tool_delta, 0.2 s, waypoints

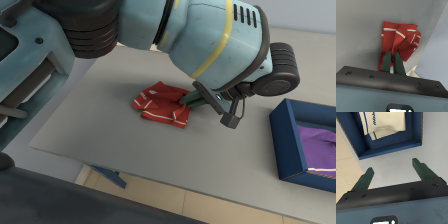R 581 248 82, 0 100 1, 23 -1 97, 100. L 51 335 267, -64 73 24, -67 -68 28, 9. Base. Head 14 55. Camera 362, 0 82 57, 100 0 0

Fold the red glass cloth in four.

R500500500 L500501500505500500499 B500500500
